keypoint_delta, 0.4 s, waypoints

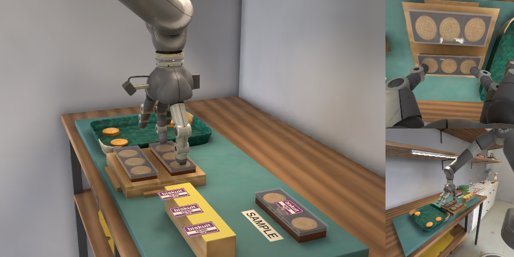R -46 385 1013, 1 100 1, -36 0 93, 100, tips 0 -63 176, 30 125 157, 0 60 177, -30 125 157. Base. Camera 467, 0 33 95, 100 0 0

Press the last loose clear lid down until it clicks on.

R500504500500499494497500502t500500500i500501500m500501501r500500500
